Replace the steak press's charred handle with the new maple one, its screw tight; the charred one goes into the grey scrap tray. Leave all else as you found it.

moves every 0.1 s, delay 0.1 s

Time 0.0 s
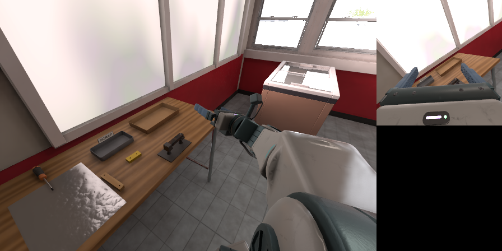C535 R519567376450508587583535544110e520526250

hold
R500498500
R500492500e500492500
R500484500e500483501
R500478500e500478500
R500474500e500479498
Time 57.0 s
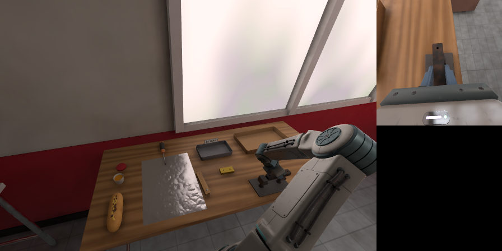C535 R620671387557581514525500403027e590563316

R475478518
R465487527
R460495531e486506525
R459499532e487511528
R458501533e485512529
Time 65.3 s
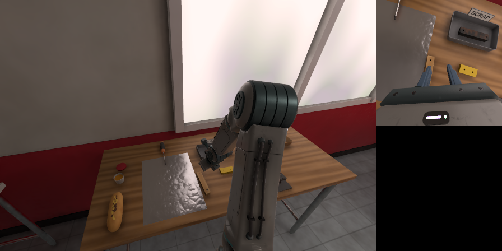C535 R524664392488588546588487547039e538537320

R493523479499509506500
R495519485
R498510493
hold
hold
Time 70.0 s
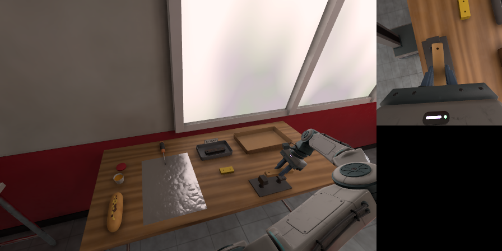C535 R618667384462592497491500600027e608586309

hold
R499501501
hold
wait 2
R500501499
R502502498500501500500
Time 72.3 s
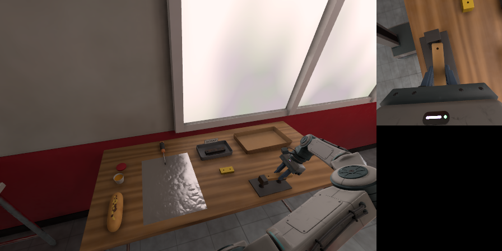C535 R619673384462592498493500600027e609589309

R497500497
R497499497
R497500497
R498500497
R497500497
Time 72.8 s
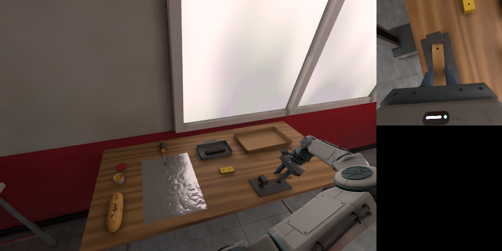C535 R618673382461592498494500600027e609587307

R497499497
R497499499500497500500
R498500502499494500500
R497500503499493501500
R497500503500493502500
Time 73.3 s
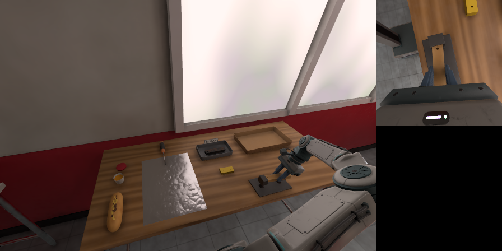C535 R616673382461592495489500599027e609587308

R497501503500495503500
R496501502499496504500
R496501502499498504500
R495501501500498503500
R495502500500499503500
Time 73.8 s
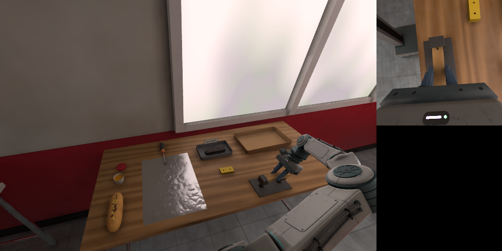C535 R615673383457590491481500598027e609591311

R495502500499499503500
R496502500499499503500
R497502501500498502500
R497502502500497501500
R497502502500497501500
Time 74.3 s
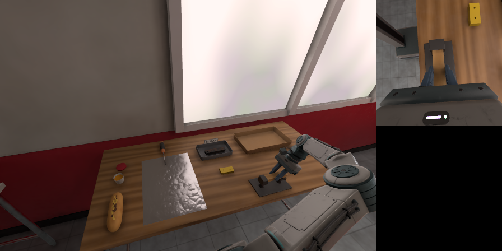C535 R613673383455588489478500597027e609592313

R498502502500497500500
R497502503501496500500
R497502502500498501500
R498502501500501502500
R498502499500502502500
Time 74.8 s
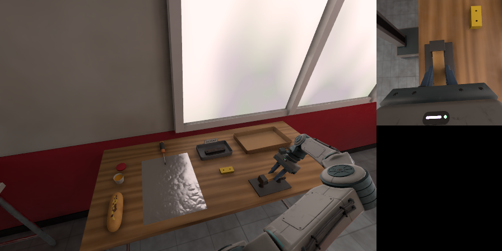C535 R612674384453587487475500597027e608594314

R498502499500502501500
hold
R498501500500501501500
hold
R498501499
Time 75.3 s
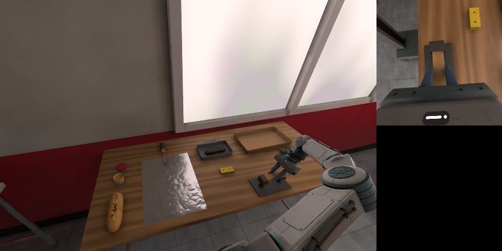C535 R612674383450586488476500597027e609595314

hold
hold
R498501500
hold
hold
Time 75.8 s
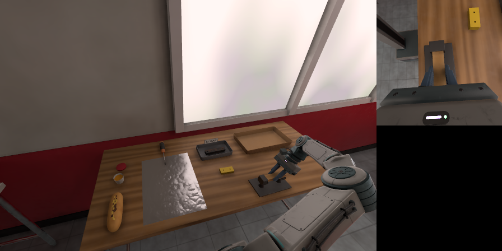C535 R612674383450586488476500597027e609595314

R500499500
hold
hold
hold
R500500500500500500517
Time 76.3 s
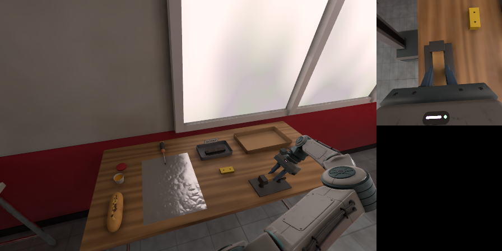C535 R612674383451586488476500597027e609595314

hold
hold
hold
hold
R500492500
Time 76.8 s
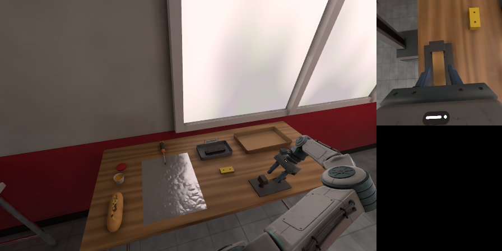C535 R612674383451586488476500597044e609595314

R500481500
R502478500506491499500
R506484501513479497500
R509491502516471495500
R509496503516469495500e502497492
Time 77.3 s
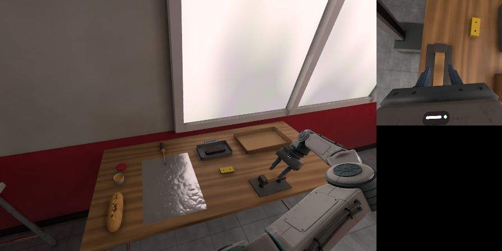C535 R614666384456589490457489590044e608590312

R509497503516468495500e503498492
R510498502515468494500e503497492
R509498503514467494500
R509498502512467494500
R510498502511467493500
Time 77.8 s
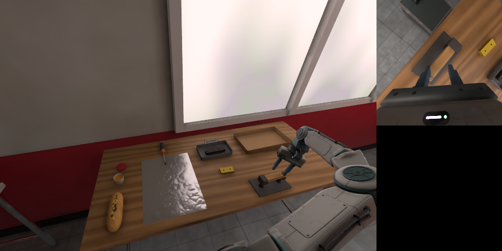C535 R620665385474596494410478538044e609587307

R510497502510467493500e502497494
R509497503509466493500e502498494
R510498503507466492500e501498495
R510497503506466492500e500497495
R509498502505466492500e501497495
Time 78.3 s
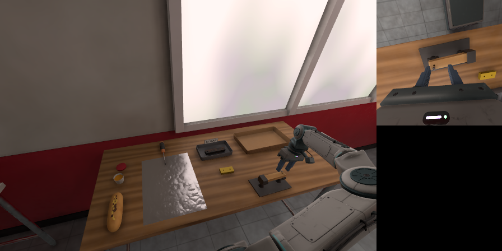C535 R625663387492600498404492474044e610586305

R507505501503473493500e502501496
R504515501502485496500
R501515501501494499500
R501506500
hold
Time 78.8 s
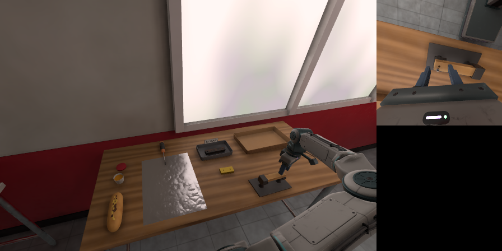C535 R627668387499600500414500448044e611588304

hold
R500500500
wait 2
R500500500500478500500
R500500500500455501500
R499500500500447501500e505511497
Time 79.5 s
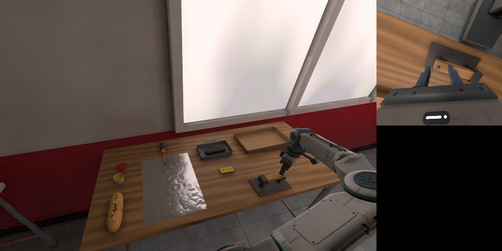C535 R627667387500600500435499424044e611589303

R500500500501446501500
R500500500501446501500
R499500501500446501500e504512498
R499500501500446501500
R500501500500447501500
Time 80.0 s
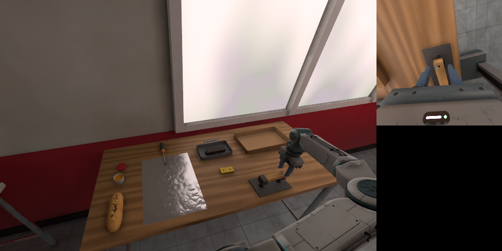C535 R627668387500600500529500404044e614595302

R500500499501447501500e503507498
R500499500501450502500
R500500500500468501500
hold
hold
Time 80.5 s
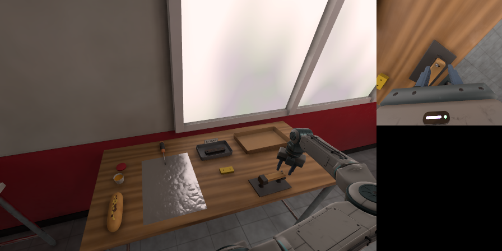C535 R627668387500600500583500444044e614597301

R500499500500500500500
hold
hold
R500500500500500500476
R501501502
R501502504
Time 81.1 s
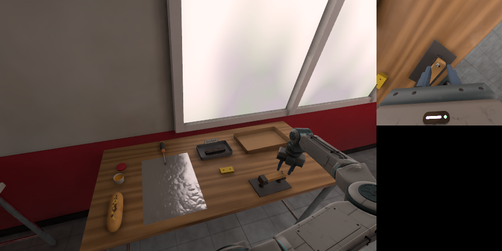C535 R627668387500600500583500444020e614597302

R500503505
R500503505
R500503503e500505502
R500503501e501505500
R500504500
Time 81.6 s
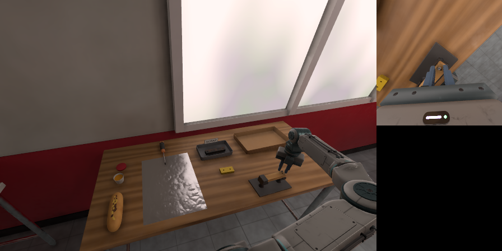C535 R627669389500600500583500444020e614598304

R500504500
R500504500
R500503500
R500504500
R500504500
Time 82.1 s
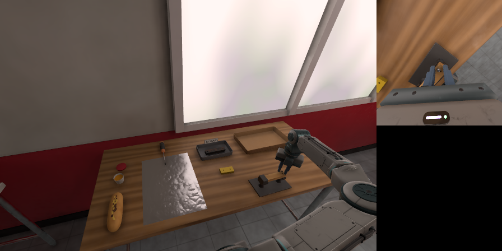C535 R628671389500600500583500444020e614600304

R500500500
hold
hold
hold
hold
